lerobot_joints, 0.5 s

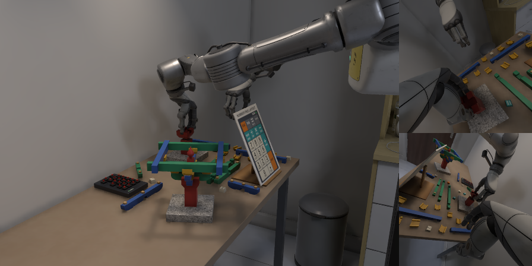R joints 29 81 -56 127 63 -35 6, 505 -307 913, 0 0 -100, 62 78 0, 43, tips 14 21 134, 26 80 136, 7 81 135, -11 43 71. L joints 70 11 -66 61 88 -67 -47, 663 -112 893, 3 15 -99, 21 97 15, 33, tips 14 -25 134, 26 -74 135, 7 -75 135, -11 -47 60. Torso joints 795. Base. Camera 266 1170 1288, 25 -92 -29, -97 -26 0
{"right_j1.pos": 28.9, "right_j2.pos": 80.6, "right_j3.pos": -56.0, "right_j4.pos": 127.2, "right_j5.pos": 62.9, "right_j6.pos": -35.0, "right_j7.pos": 6.2, "right_grip.pos": 42, "right_thumb_x.pos": 13.7, "right_thumb_y.pos": 21.1, "right_thumb_z.pos": 134.1, "right_index_x.pos": 25.8, "right_index_y.pos": 80.4, "right_index_z.pos": 135.7, "right_middle_x.pos": 6.7, "right_middle_y.pos": 80.5, "right_middle_z.pos": 135.3, "right_ring_x.pos": -11.0, "right_ring_y.pos": 43.1, "right_ring_z.pos": 71.1, "left_j1.pos": 70.4, "left_j2.pos": 10.7, "left_j3.pos": -65.8, "left_j4.pos": 60.7, "left_j5.pos": 88.2, "left_j6.pos": -66.5, "left_j7.pos": -46.6, "left_grip.pos": 32, "left_thumb_x.pos": 14.4, "left_thumb_y.pos": -25.2, "left_thumb_z.pos": 134.3, "left_index_x.pos": 25.5, "left_index_y.pos": -73.8, "left_index_z.pos": 135.2, "left_middle_x.pos": 6.6, "left_middle_y.pos": -74.9, "left_middle_z.pos": 135.0, "left_ring_x.pos": -10.7, "left_ring_y.pos": -46.5, "left_ring_z.pos": 60.3, "t1.pos": 794.9, "forward.pos": 0.0, "left.pos": 0.0, "turn_left.pos": 0.0}

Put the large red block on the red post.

{"right_j1.pos": 28.9, "right_j2.pos": 80.6, "right_j3.pos": -56.0, "right_j4.pos": 127.3, "right_j5.pos": 62.9, "right_j6.pos": -35.0, "right_j7.pos": 6.2, "right_grip.pos": 42, "right_thumb_x.pos": 13.9, "right_thumb_y.pos": 21.1, "right_thumb_z.pos": 134.2, "right_index_x.pos": 25.8, "right_index_y.pos": 80.4, "right_index_z.pos": 135.7, "right_middle_x.pos": 6.6, "right_middle_y.pos": 80.6, "right_middle_z.pos": 135.3, "right_ring_x.pos": -11.0, "right_ring_y.pos": 43.1, "right_ring_z.pos": 71.2, "left_j1.pos": 73.2, "left_j2.pos": 7.7, "left_j3.pos": -69.2, "left_j4.pos": 58.3, "left_j5.pos": 84.9, "left_j6.pos": -69.0, "left_j7.pos": -40.2, "left_grip.pos": 17, "left_thumb_x.pos": 15.5, "left_thumb_y.pos": -39.4, "left_thumb_z.pos": 130.8, "left_index_x.pos": 25.0, "left_index_y.pos": -68.2, "left_index_z.pos": 133.9, "left_middle_x.pos": 6.3, "left_middle_y.pos": -68.1, "left_middle_z.pos": 133.0, "left_ring_x.pos": -10.7, "left_ring_y.pos": -46.6, "left_ring_z.pos": 60.3, "t1.pos": 795.0, "forward.pos": 0.2, "left.pos": 0.0, "turn_left.pos": 0.0}
